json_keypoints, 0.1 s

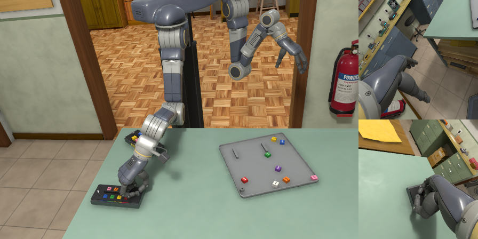R 288 -662 29, 0 0 -100, -26 -97 0, 6, tips 18 31 106, 18 60 109, 6 45 63, -10 42 56, -22 42 51. L 371 200 138, 0 0 -100, -100 0 0, 96, tips 15 12 123, 21 -106 124, 4 -106 125, -13 -107 122, -28 -104 102. Base. Camera 940 -1014 775, -62 56 -55, 72 68 -12
{"right": {"points": [288.0, -662.5, 148.7, 291.0, -649.5, 28.7, 284.1, -674.9, 28.6], "thumb": [17.8, 31.3, 106.3], "index": [18.1, 60.2, 108.6], "middle": [6.5, 45.0, 62.7], "ring": [-9.7, 42.2, 56.1], "little": [-21.9, 42.1, 50.8]}, "left": {"points": [371.1, 199.7, 257.7, 312.8, 200.1, 137.9, 428.8, 200.1, 137.6], "thumb": [15.1, 12.0, 123.1], "index": [21.1, -105.7, 124.2], "middle": [4.0, -106.2, 125.3], "ring": [-12.5, -106.9, 121.6], "little": [-28.1, -104.4, 102.2]}, "base": [0.0, 0.0, 0.000]}

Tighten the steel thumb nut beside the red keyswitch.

{"right": {"points": [286.7, -662.6, 148.6, 285.6, -647.6, 28.6, 288.7, -677.7, 28.6], "thumb": [17.8, 29.6, 106.8], "index": [17.1, 64.6, 108.2], "middle": [6.5, 44.0, 66.7], "ring": [-9.7, 41.2, 59.1], "little": [-21.9, 40.6, 53.3]}, "left": {"points": [370.9, 199.9, 257.7, 312.7, 200.3, 137.8, 428.7, 200.4, 137.6]}, "base": [0.0, 0.1, 0.000]}
